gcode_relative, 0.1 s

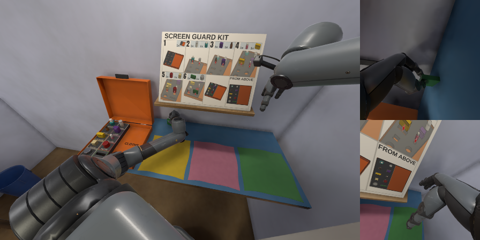R 629 4 377, 0 0 -100, 100 0 0, 96, tips 17 -13 122, 29 106 123, 6 107 125, -18 107 121. L 606 469 50, 3 69 -72, -94 -23 -26, 1, tips 16 -33 123, 24 -56 125, 6 -44 68, -13 -40 60. Base. Head 35 42. Camera 119 48 629, 61 43 -67, 57 -82 0

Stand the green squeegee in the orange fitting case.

T2 G91 G1 X-0.7 Y-0.5 Z4.3 A0.0 B0.0 C0.0 S0.4
